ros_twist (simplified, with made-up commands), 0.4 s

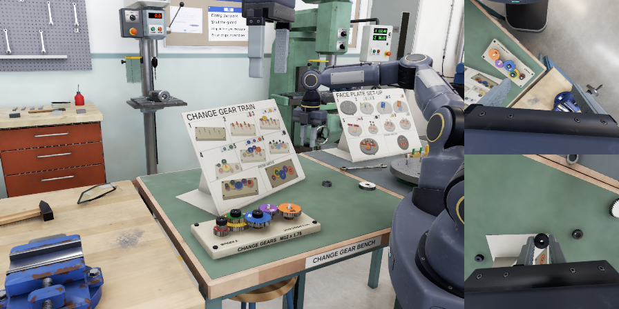R 473 -474 123, 0 0 -100, -96 26 0, 25. L 402 192 418, 0 0 -100, 0 100 0, 110. Base. Camera 206 764 449, 40 -87 -29, -91 -42 1

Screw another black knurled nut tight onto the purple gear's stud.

right_twist: {linear: {x: -0.002, y: 0.231, z: 0.000}, angular: {x: 0.00, y: 0.01, z: 0.72}}
right_gripper: {position: 0.000}
left_twist: {linear: {x: 0.000, y: 0.000, z: 0.000}, angular: {x: 0.00, y: 0.00, z: 0.00}}
left_gripper: {position: 0.110}
cmd_vel: {linear: {x: 0.000, y: 0.000}, angular: {z: 0.000}}
